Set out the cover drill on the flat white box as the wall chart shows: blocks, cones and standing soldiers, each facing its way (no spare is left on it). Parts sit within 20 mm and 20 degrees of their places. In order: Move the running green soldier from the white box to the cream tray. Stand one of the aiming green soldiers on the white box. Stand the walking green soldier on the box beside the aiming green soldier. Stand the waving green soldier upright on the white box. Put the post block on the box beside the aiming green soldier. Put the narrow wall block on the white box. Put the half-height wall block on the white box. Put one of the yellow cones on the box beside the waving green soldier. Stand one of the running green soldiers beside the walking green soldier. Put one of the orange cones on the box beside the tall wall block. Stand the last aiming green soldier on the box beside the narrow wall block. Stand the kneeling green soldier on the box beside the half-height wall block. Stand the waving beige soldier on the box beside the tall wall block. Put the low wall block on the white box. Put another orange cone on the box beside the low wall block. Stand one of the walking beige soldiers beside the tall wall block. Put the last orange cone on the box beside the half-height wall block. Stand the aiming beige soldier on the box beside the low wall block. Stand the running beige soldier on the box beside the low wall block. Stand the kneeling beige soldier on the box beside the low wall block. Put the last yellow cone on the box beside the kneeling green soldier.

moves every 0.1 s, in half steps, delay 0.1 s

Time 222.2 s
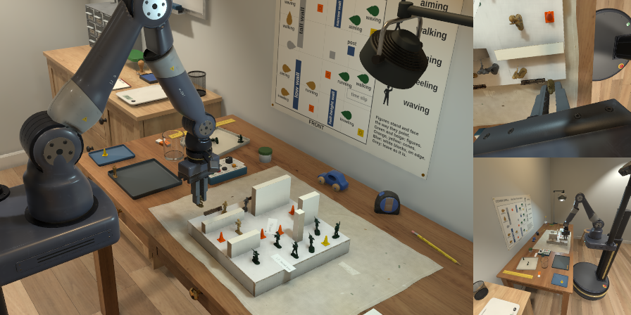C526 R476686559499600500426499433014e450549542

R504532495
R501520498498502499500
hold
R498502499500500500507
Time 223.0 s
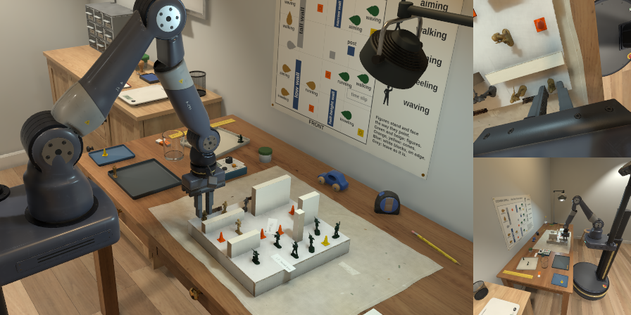C526 R478693556500600500419500442021e456555543

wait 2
R498494499
R498478499
R494462505500498500500
R473462533500492500500
R449472559500484500500
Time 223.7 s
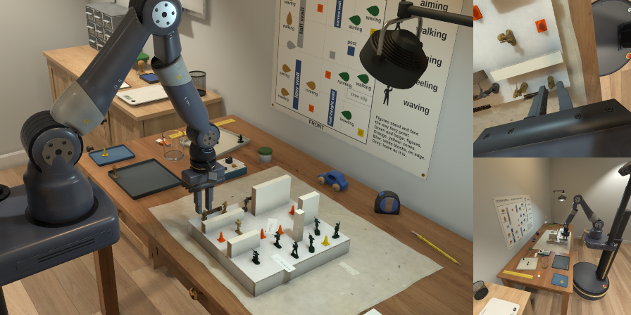C526 R478689557500600500419500441021e453552542

R433486577500480500500
R427496588500478500500
R424500593502478501500
R422500592502478501500
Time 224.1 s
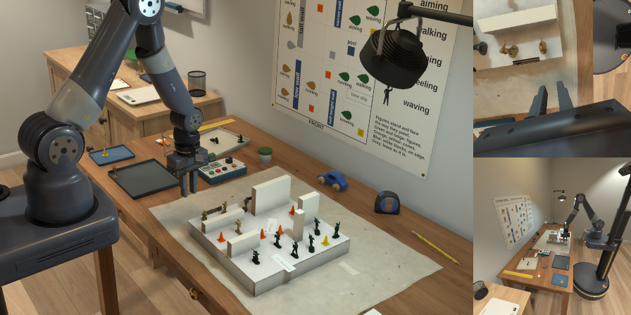C526 R465685573500600499428500431021e442549551

R423500590502476501500
R425500591502476501500
R425500591502478501500
R425500591500478500500
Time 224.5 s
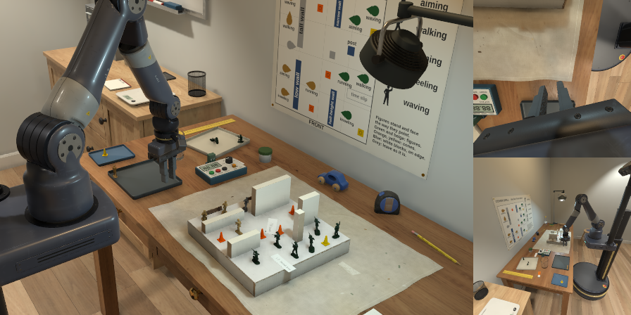C526 R448685593500600500441500419021e430550563

R425500591500476500500
R425500589502478501500
R424498593502478501500
R425498591502478501503
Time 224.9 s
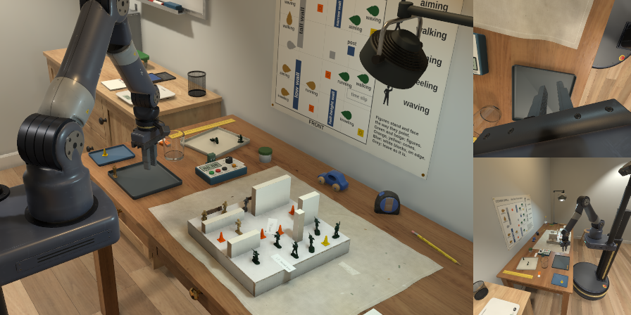C526 R431686613500600499456500410021e418555572

R426500590502478501500
R425500591502476501500
R426500590502476501500
R425500588502478501500
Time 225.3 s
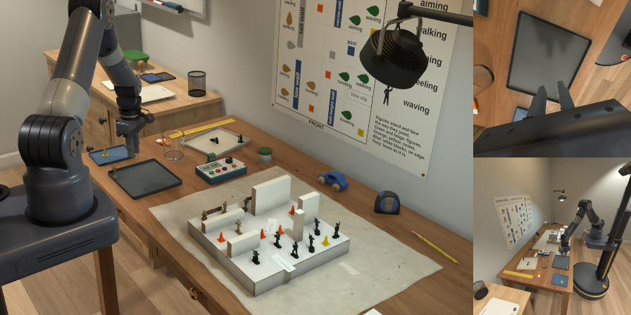C526 R416685631500600499470500405024e408562581

R425500588500478500500
R425498591500478500500
R426500590502478501500
R429502586502478501500
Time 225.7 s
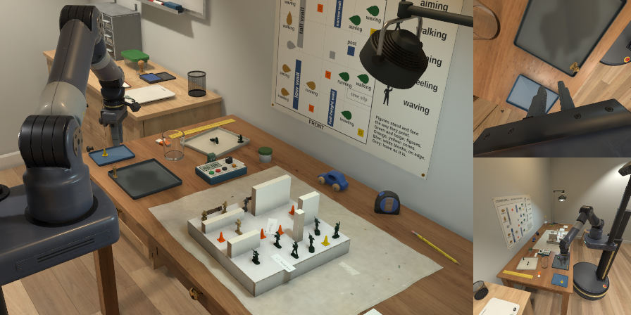C526 R397685654500600499489499401024e398574589

R435510578502480501500
R444518566503484500500
R462524544503488500500
R481526523
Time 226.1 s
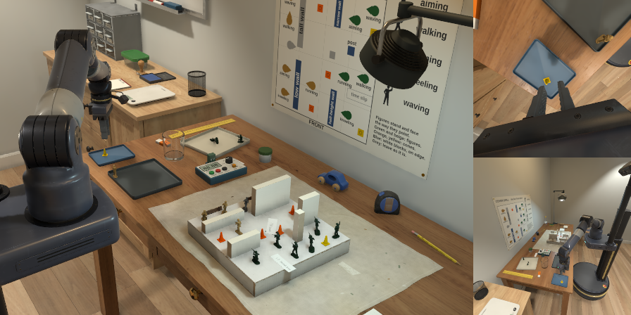C526 R383688671500600499504499400024e390591596

R494516508502498501500
hold
hold
hold
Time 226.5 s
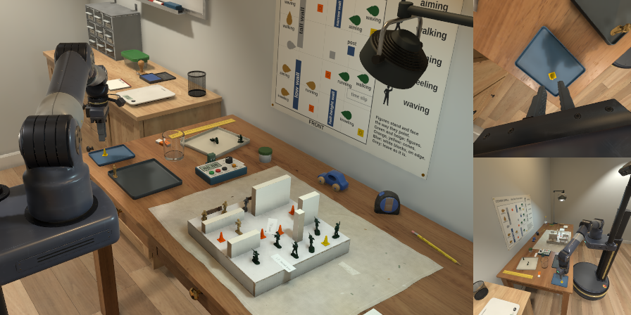C526 R380692675500600500507500400024e389598598

R501518498500500500497
R502538497500500500496
R501552496
R500550497500500500497
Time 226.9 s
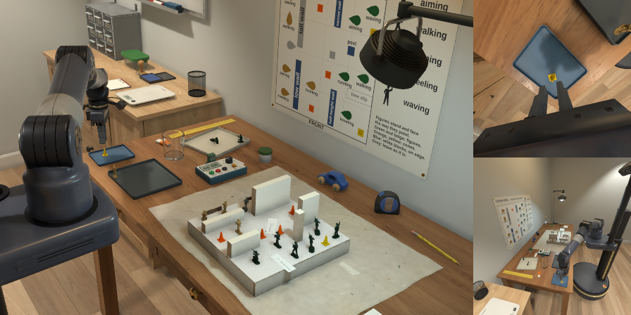C526 R380696675500600500507500400020e389601598

R500542497
R501526498
R501512498
hold
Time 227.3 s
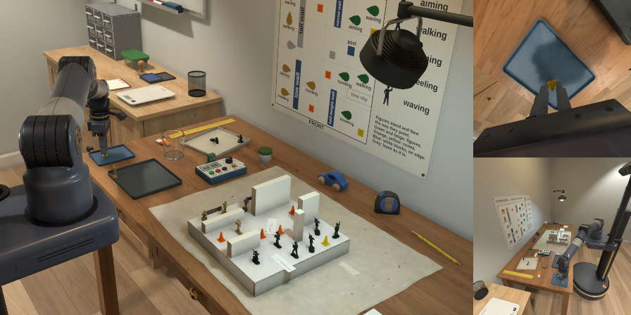C526 R380704675500600499507499400017e389609599

R500498497
R500496497502500501497
R500498497502500501496
hold
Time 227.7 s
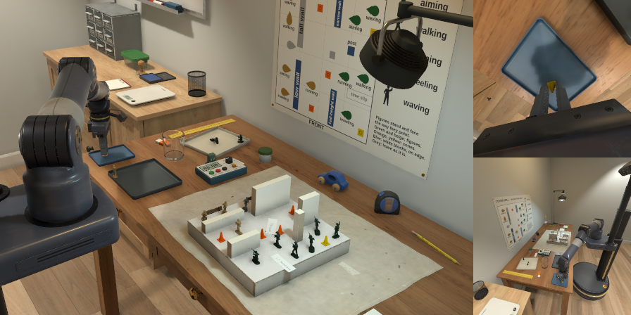C526 R380706674500600500507500400014e389609599

R500498497500500500497
hold
R501498498500500500497
hold
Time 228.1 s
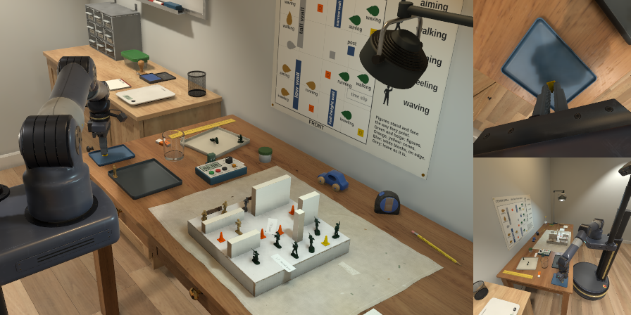C526 R380705674500600500507500400010e389608599

hold
R500496497
R500480497
R500460497
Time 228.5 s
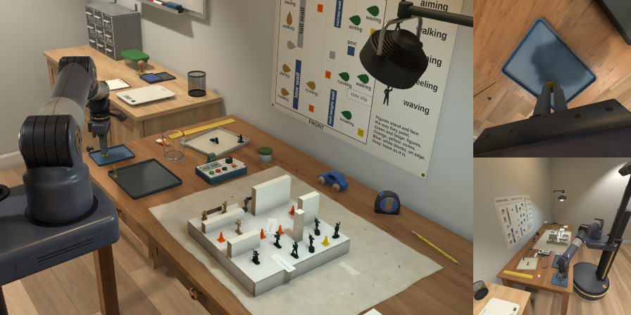C526 R380705674500600500507500400009e389608599

R500438497
R500426500
R500436500
R501454498
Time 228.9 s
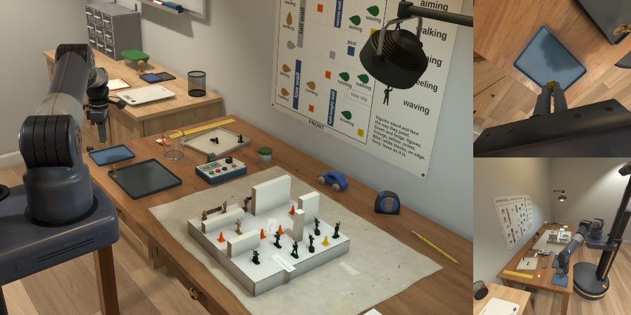C526 R380692675500600500507500400009e389599598

R501476496
hold
hold
hold
R502482497500502500500
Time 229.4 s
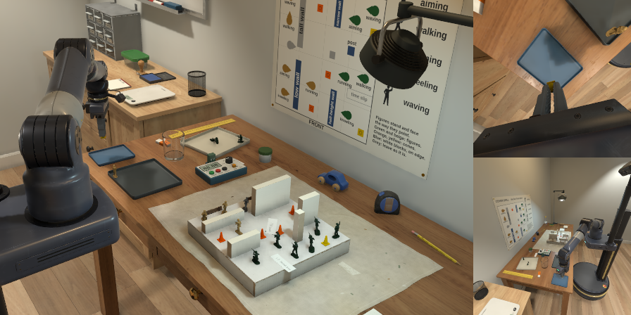C526 R380688674500600500507500400009e389595597

R508464489
R527456463500506500500
R545460436500510500500
R562474416500514500500
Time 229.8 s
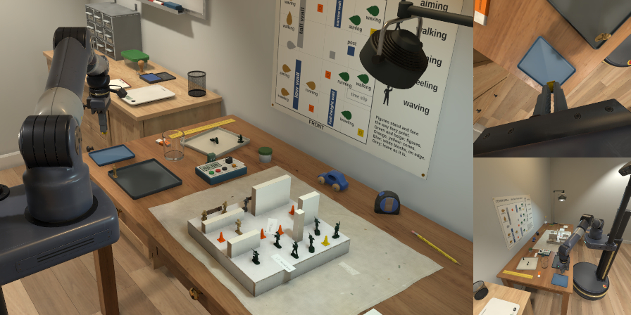C526 R384681669500600500504500400009e390587595

R569490404500516500500
R574496400498516499500
R572498399498516499500
R572498399500516500500
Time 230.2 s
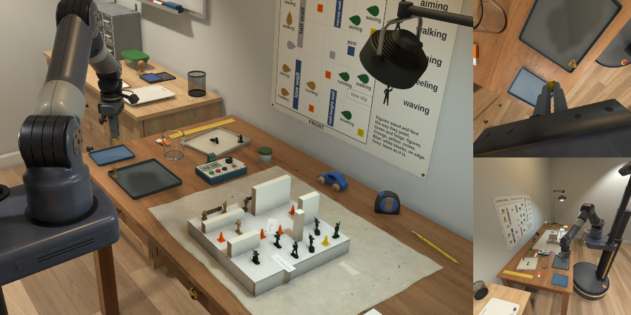C526 R399679649500600500492500400009e398568586

R572498399500516500500
R574498400498518499500
R574498400498518499500
R571498401500516500500
